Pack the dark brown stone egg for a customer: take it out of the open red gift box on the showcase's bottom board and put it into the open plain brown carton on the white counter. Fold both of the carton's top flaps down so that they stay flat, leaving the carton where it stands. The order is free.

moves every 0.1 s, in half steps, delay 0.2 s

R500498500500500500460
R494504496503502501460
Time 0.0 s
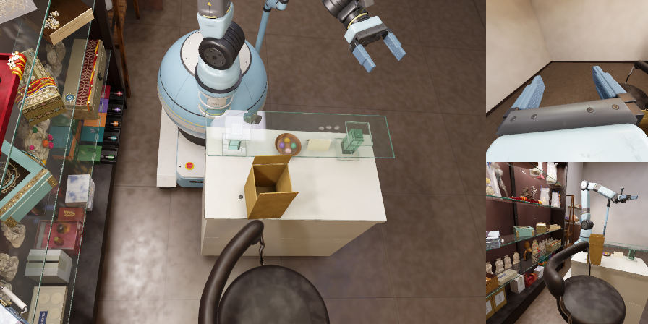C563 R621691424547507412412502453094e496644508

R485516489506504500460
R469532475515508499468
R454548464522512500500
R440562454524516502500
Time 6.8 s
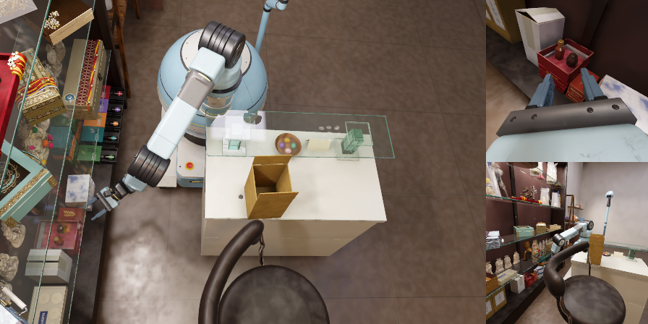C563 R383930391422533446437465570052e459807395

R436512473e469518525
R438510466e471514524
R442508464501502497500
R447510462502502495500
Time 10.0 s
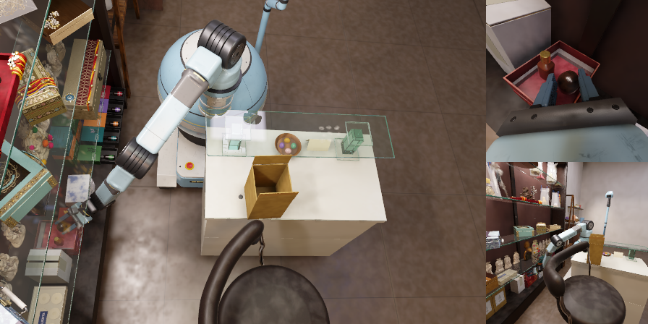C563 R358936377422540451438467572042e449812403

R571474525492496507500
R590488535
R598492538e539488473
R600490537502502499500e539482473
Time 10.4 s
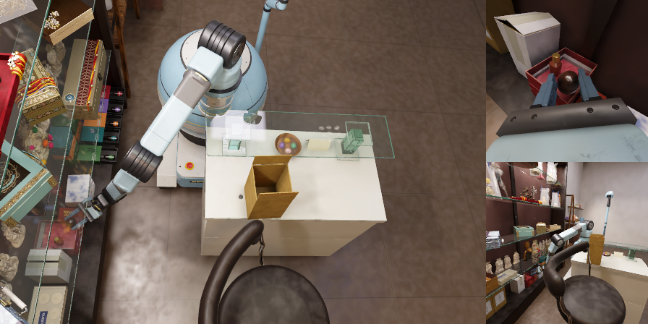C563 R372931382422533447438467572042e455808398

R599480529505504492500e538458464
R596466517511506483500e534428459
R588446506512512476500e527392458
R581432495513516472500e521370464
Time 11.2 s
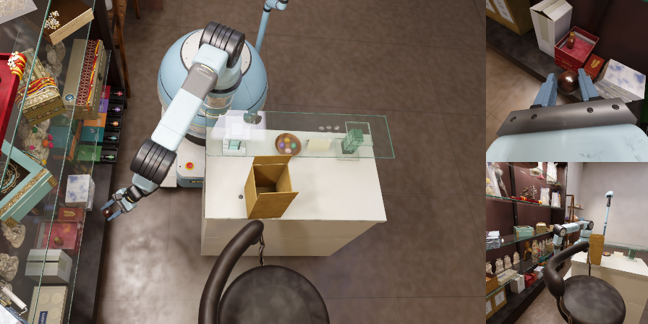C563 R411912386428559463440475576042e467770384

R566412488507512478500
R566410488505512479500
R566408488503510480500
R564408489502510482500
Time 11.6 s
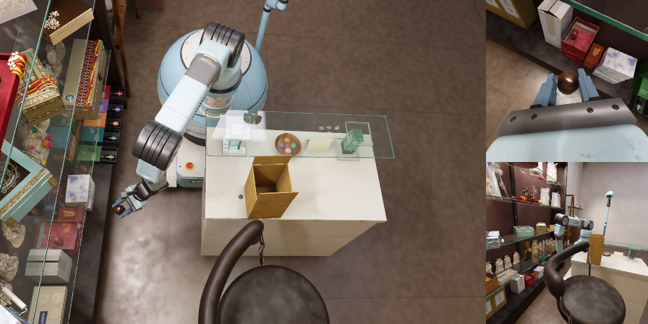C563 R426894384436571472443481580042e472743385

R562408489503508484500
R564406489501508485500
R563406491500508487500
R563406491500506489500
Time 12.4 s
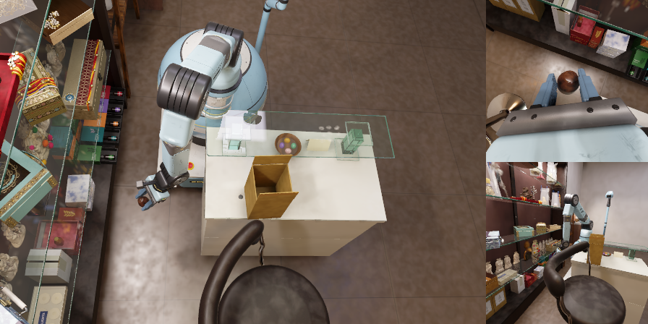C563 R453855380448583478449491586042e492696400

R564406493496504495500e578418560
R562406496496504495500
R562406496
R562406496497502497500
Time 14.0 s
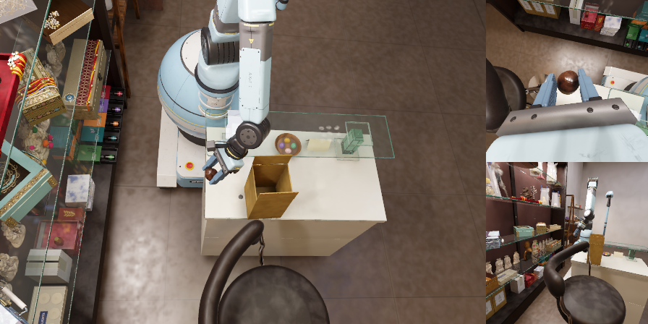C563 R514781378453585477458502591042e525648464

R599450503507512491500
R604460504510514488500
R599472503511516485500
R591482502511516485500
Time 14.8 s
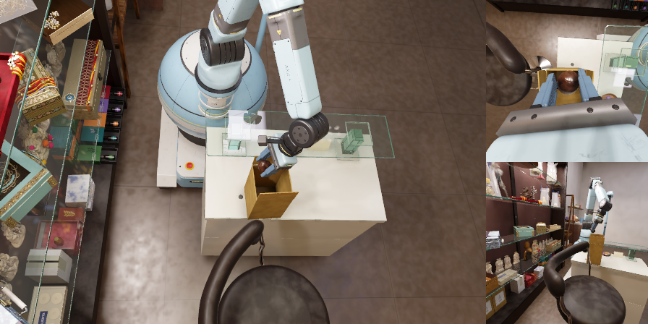C563 R551768380465594496475495597042e530649463

hold
hold
R500498500
R500506500
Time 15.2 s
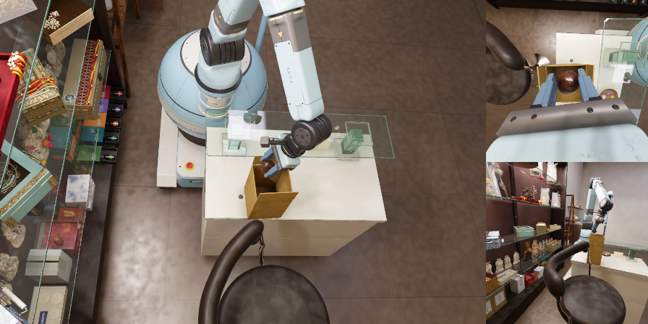C563 R552768380466594497476494597042e530649463

R502520499
R504540499
R506562498
R506580498
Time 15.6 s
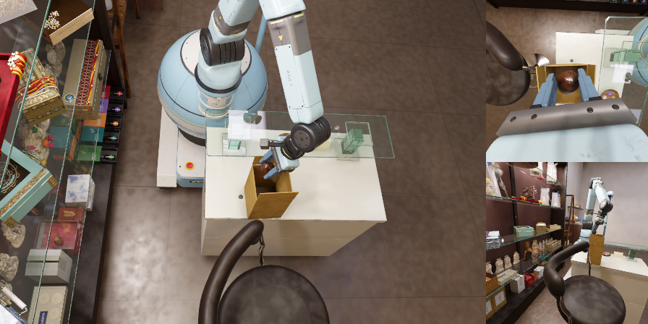C563 R552773379466594497476494597042e531650459

R504590499
R503594501
R503594501
R501596502
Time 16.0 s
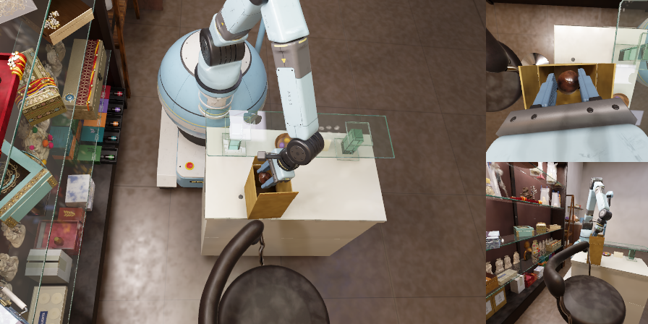C563 R553793379466594497476494597042e537656447

R500596500
R500590500
R501580502
R499568503
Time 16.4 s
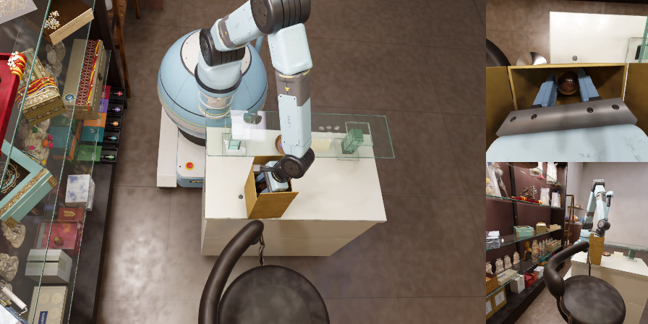C563 R553814379466594497476494597042e544665433

R499552503
R501540502
R501532502
R500522500
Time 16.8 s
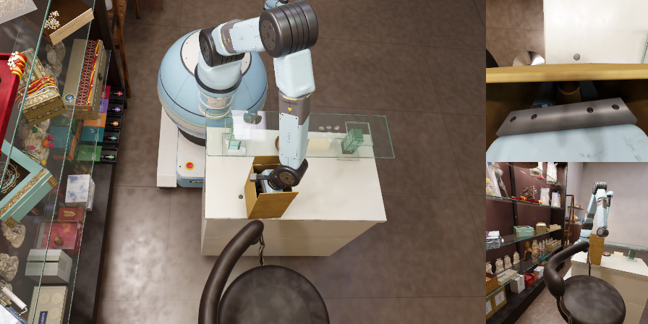C563 R553827379466594497476494597042e550673426

R500506500
hold
hold
hold
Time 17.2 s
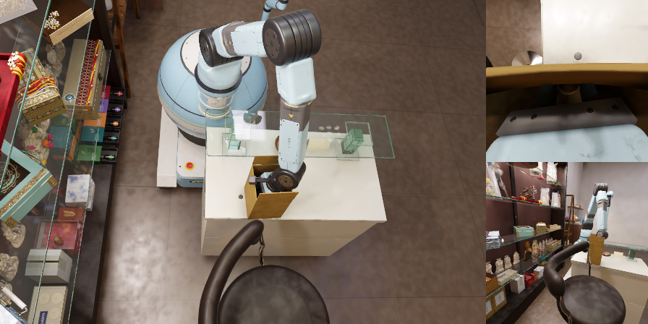C563 R553830379466594497476494597042e551675424

hold
hold
R499494503
hold
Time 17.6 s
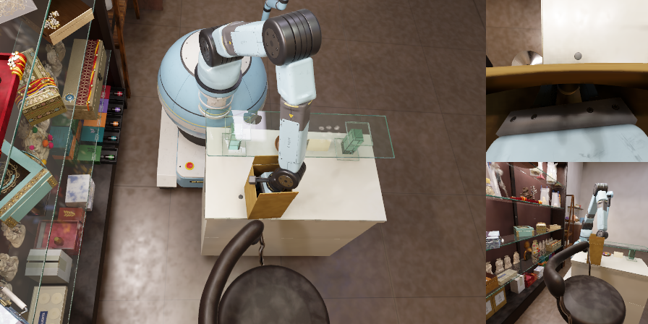C563 R553830379466594497476494597042e551675424

hold
hold
R501496502500500500512
hold
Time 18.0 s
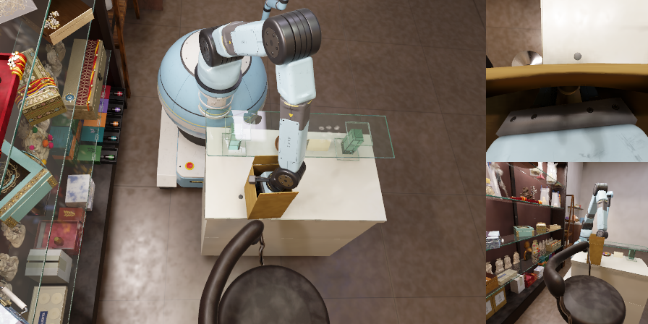C563 R553830379466594497476494597042e551674424

hold
R500498500
R500498500
hold
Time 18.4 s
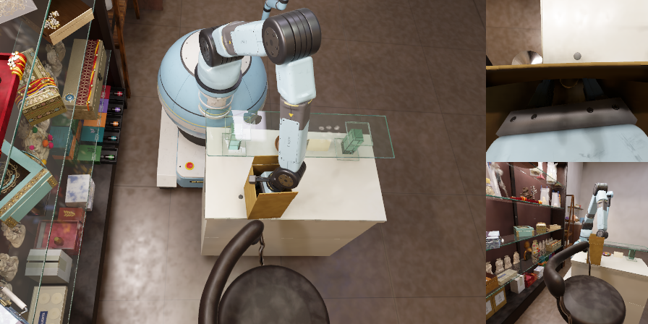C563 R553830379466594497476494597054e551674424

hold
hold
hold
R500482500500500500460
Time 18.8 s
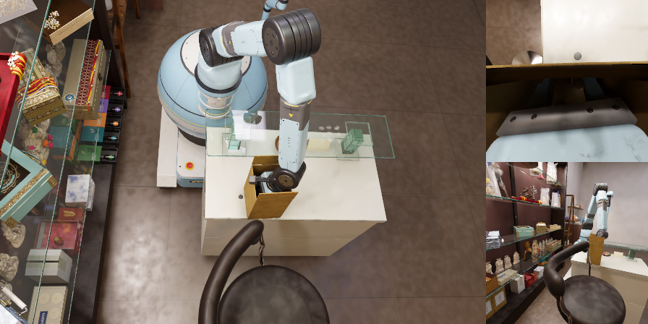C563 R553830379466594497476494597054e551674424

R500464500500500500460
R501438502500500500460
R501418502
R499402503
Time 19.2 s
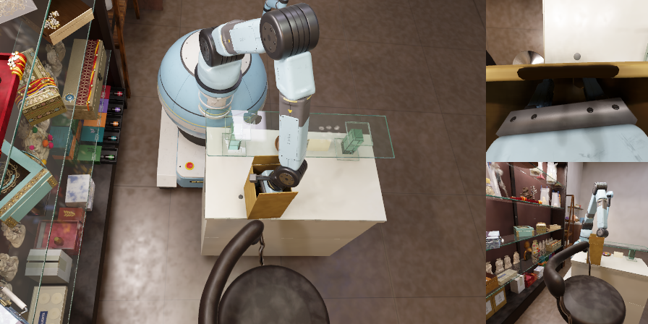C563 R553823379466594497475494597054e548670428

R498394501500500500460
R501390502497500499463
R503392503496502495500
R510402509489504487500
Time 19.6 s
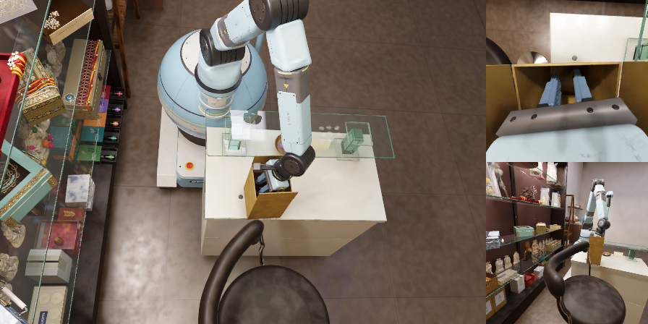C563 R553801379466594496476495597019e539659442

R516414513483506478500
R520430518479506474500
R522444518477506472500
R520448518477506472500
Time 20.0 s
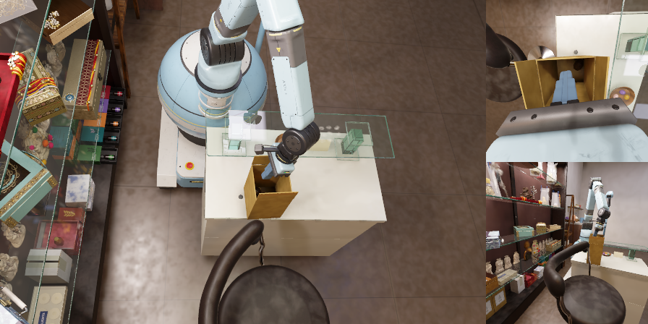C563 R556783382480597486479510597000e530649461

R519450521477506472500
R515456541479506474500
R511466564483506478500
R502490578489502487500
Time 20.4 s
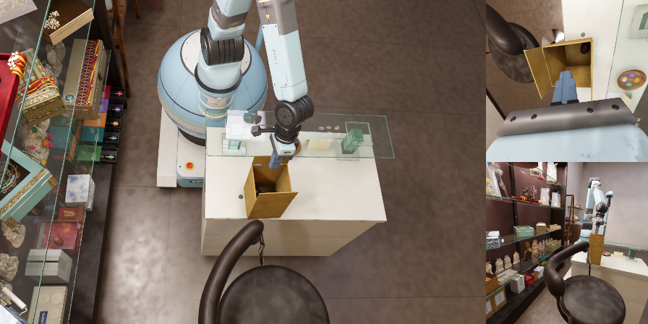C563 R560773387498595470488529595000e523644480

R496516574496500495500
R495540543
R500554504
R504542471
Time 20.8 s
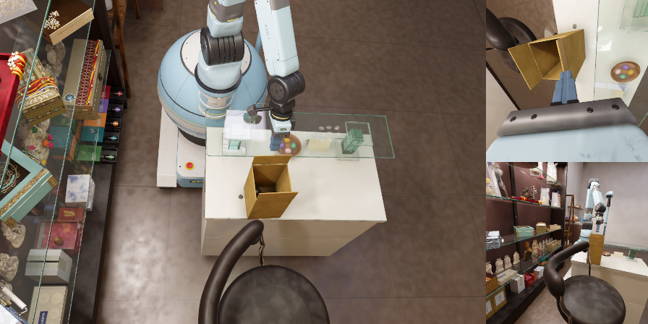C563 R560775401504594465491535593000e520643492

R505520451
R504514443
R505522445
R505528451
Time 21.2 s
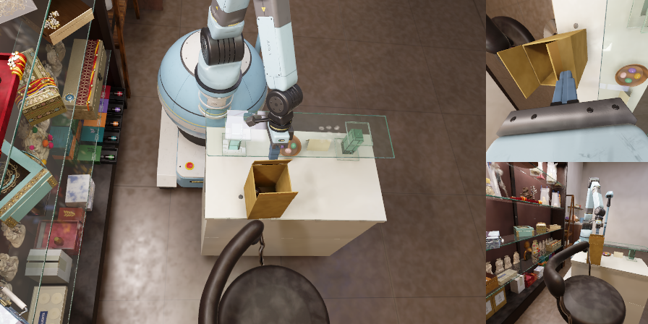C563 R561783392503594466491534594000e524645478

R504532460
R503530473
R501524485
R500512494
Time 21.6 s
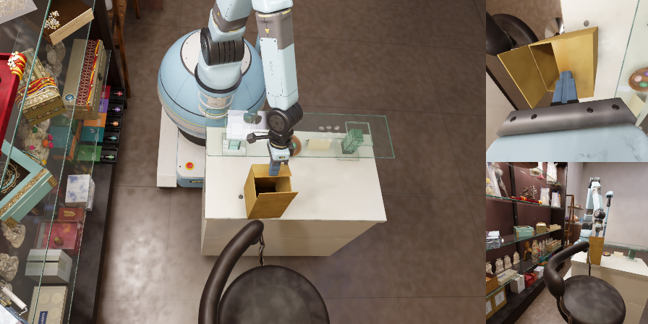C563 R562790383503594466491534594000e528648466

R501500497
R500484496
R500468489
R501442480
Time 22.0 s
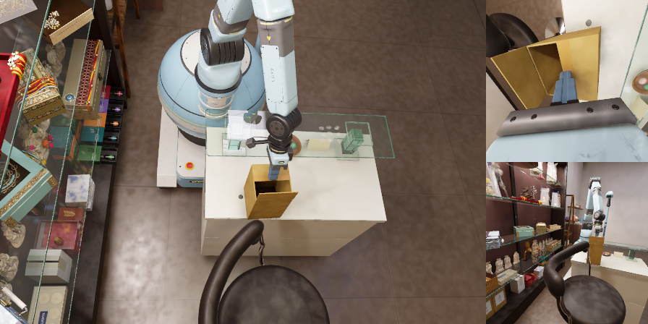C563 R562791382503594466491534594000e528648464

R503426469
R504424449
R508432431
R508458414
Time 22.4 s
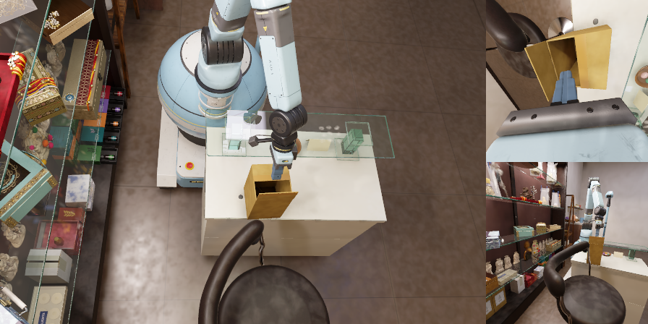C563 R562777375503594466491534593000e524647468

R509490411
R506528436
R502548476e521518454
R498540518
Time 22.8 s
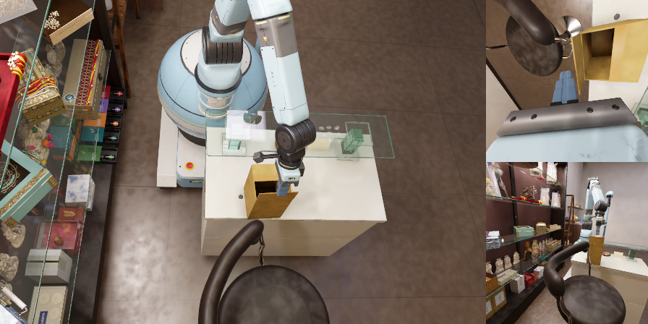C563 R564774358503594466491534594000e525650457

R498522546
R494516558
R493522556
R494532547
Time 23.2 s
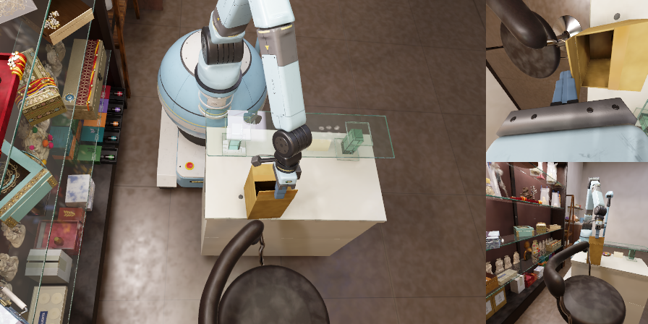C563 R564782365503594466491534593000e527650458

R498538535
R499536520
R500528511
R498514505
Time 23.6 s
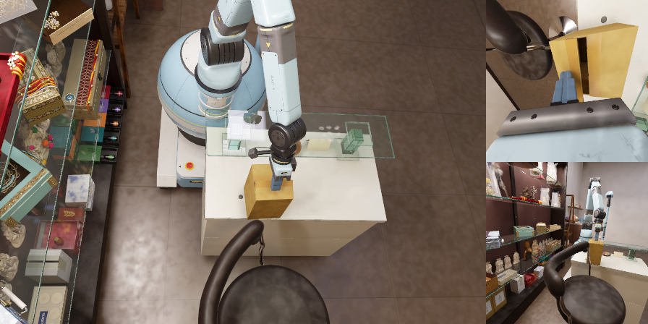C563 R563789372504594466491534593000e530650458

hold
R499488503
R500478504
R500464506
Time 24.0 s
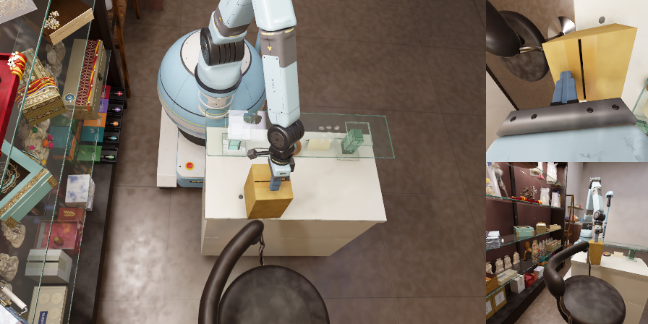C563 R563791373503594466491534593000e530651458

R501458508
R498460507
R500470504
R501484502
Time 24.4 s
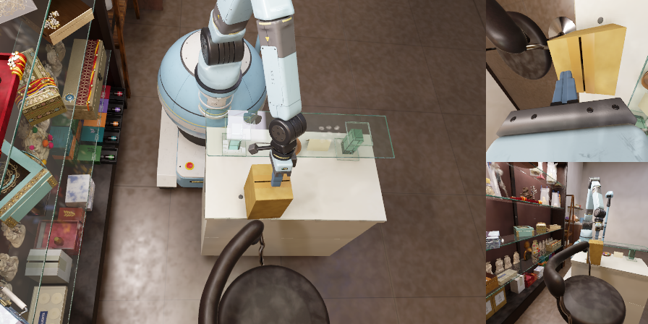C563 R563783374503594466491534593000e527648464

R501494502
hold
hold
R500484504500500500540
R498468511500500500540
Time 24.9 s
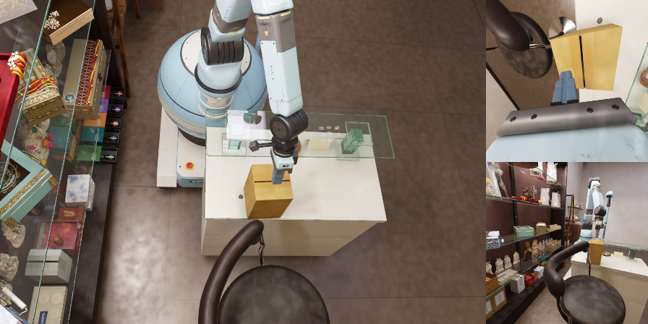C563 R563782375503594466491534593000e526648465

R499446520500500500540
R498432524500500500540
R497424527500500500540
R497428525500500500540
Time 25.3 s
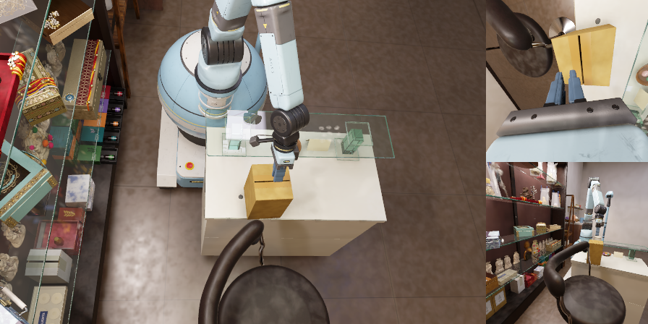C563 R562774377503594466491534594022e523645475

R497444520500500500540
R499462515500500500540
R500480506500500500540
R501490502500500500532
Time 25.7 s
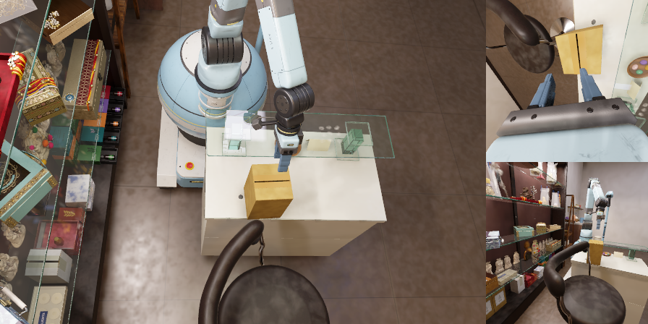C563 R562761382503594466491535593058e521643487

hold
hold
hold
hold
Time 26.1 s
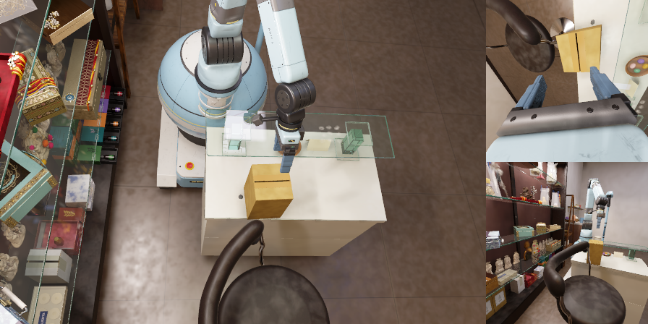C563 R562759383503594466491534593093e521643487

hold
hold
hold
hold
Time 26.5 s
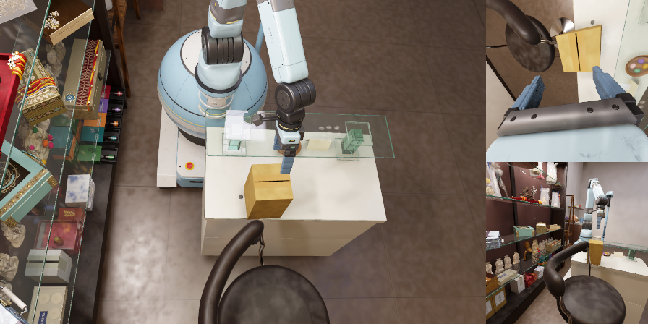C563 R562759382503594466491534593094e521643487

hold
hold
hold
hold
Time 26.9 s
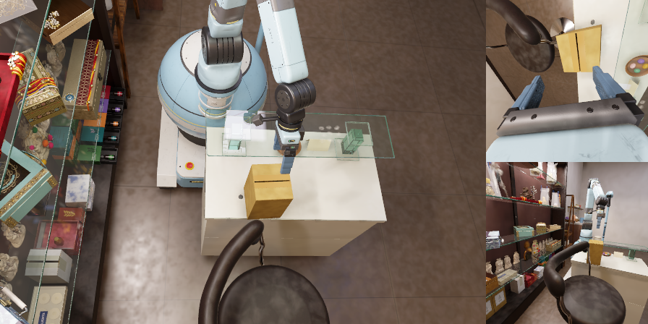C563 R562759382503594466491534593094e521643487

done
